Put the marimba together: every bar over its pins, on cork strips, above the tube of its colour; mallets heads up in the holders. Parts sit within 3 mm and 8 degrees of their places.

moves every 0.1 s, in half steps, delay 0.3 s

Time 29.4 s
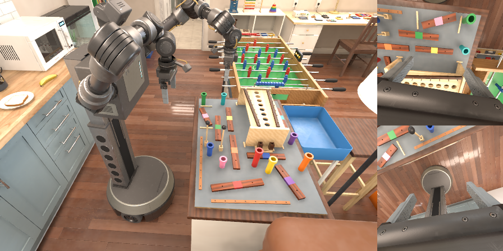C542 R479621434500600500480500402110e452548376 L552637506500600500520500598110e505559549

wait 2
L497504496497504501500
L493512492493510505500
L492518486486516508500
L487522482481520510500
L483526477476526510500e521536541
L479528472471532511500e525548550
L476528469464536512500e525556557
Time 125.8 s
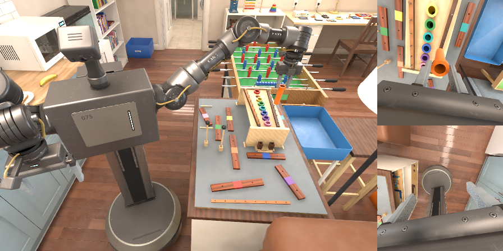C542 R409621325500600500405500468110e346548318 L618636482500600499600500493037e553565464

L471484605
L474516593
L479552575
L488582546
L497594517
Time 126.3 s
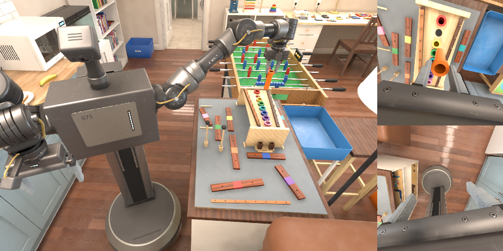C542 R409621325500600500405500468110e346548318 L610632509500600499600500493037e553569470

L500576500
L500548496
L499520497
hold
hold
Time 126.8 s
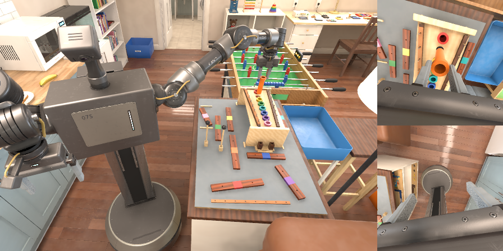C542 R410621325500600500405500468110e346548318 L608651517500600499600500493037e551578479

L500500500
hold
L500502500
L500508500
L500512500
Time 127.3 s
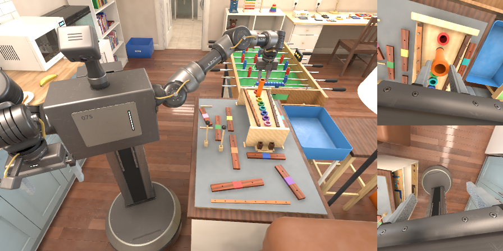C542 R409621325500600500405500468110e346548318 L608652517500600500600500493037e551578479

L500512500
L500514500
L498520499
L498532499
L500546500
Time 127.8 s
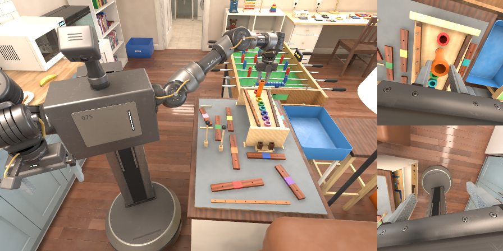C542 R409621325500600500405500468110e346548318 L609655517500600499600500493037e552580480

L500558500
L500564500
L500562500
L500558500
L500546500
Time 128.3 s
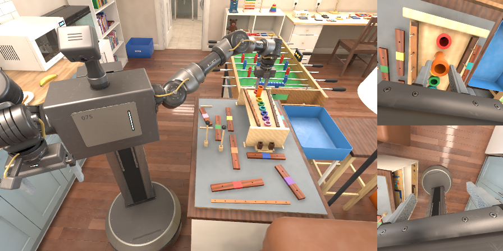C542 R409621325500600500405500468110e346548318 L608667517500600499600500493037e551586484

L500534500
L500518500
L500508500
hold
hold
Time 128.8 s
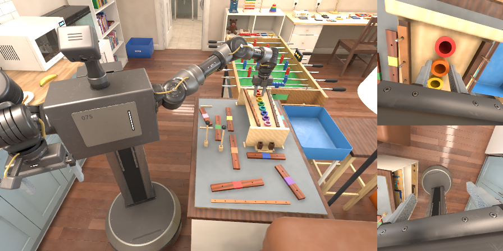C542 R409621325500600500405500468110e346548318 L608678517500600499600500493037e552592486

hold
hold
L500500500502500501510
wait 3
L500498500
L498486499
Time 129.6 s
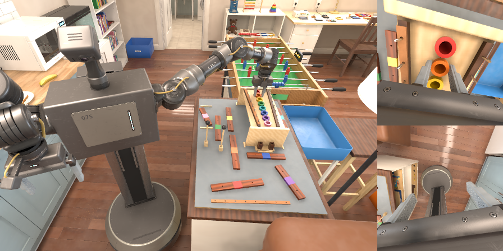C542 R409621325500600500405500468110e346548318 L608678517500600500600500493039e552592485

L498468499500500500485
L497440501
L498420495500502500500
L491418470498510499500
L484434438498518499500
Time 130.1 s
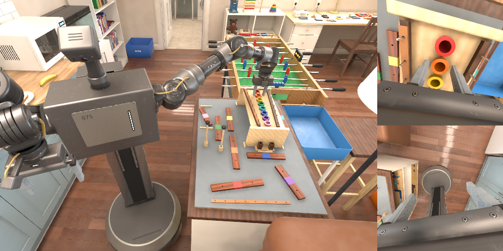C542 R410621325500600500405500468110e346548318 L608676517500600500600500493047e552590485

L474466410500524500500
L471496395500528500500
L471512388500530500500
L473516389497532501500
L474518387497532501500
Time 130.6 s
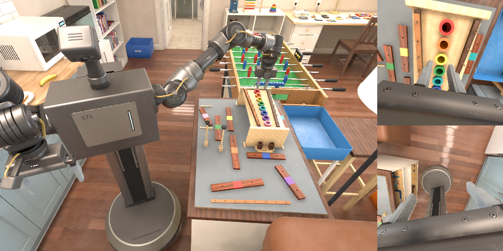C542 R409621325500600500405500468110e346548318 L605660503500600501598500480032e543573485

L472516386499532502500
L469516387500530500500
L469516387500530500500
L471516388497530501500
L471516388497532501500
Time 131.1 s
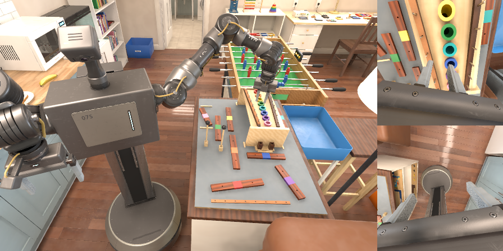C542 R409621325500600500405500468110e346548318 L597663474500600501589500453032e540569485

L473516389499532502500
L473514389500530500500
L471516388500530500500
L469516387497530501500
L471516388499530502500
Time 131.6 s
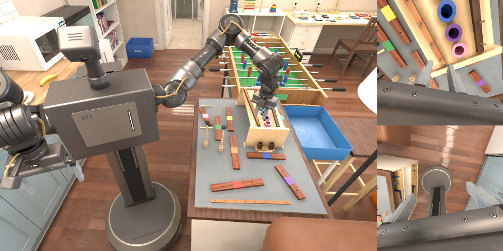C542 R409621325500600500405500468110e346548318 L589667445500600501572500431032e547570479

L471516388500532500500
L471516388500532500500
L471514388497530501500
L473514389497530501500e552546426
L472514390500530500500e550546418
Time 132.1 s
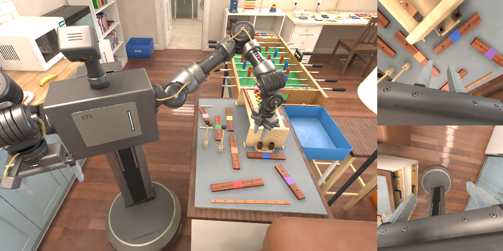C542 R409621325500600500405500468110e346548318 L582671416500600501551501414032e560577465

L474514399500528500500e540534415
L476512407500526500500e522496411
L478512408498526499500e504460397
L474514399498528499500e497454382
L471526392497528501500e495470374
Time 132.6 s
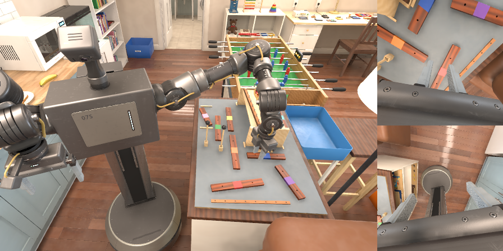C542 R409621325500600500405500468110e346548318 L575675391500600501529501404032e570585448

L472546398497528501500
L480566413497524501500
L486584439497516501500
L491584463497510501500
L498562483
